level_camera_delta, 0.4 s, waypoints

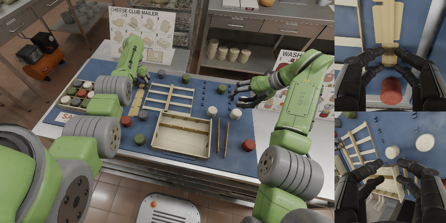R 294 511 407, -45 86 23, 77 50 -40, 24, tips 18 -20 147, 18 20 146, -18 20 146, -18 -20 146. L -153 662 633, 0 100 1, -99 0 15, 16, tips 18 14 146, 18 -18 147, -18 -19 147, -18 15 147. Base. Head 12 56. Camera 690, 0 83 56, 100 0 0

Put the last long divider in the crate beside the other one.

R500500501500500500499t500500500i500500500m500500500r500501500 L497500501502500509485t500493498i500516494m500515494r500484493 B500500500 E501500
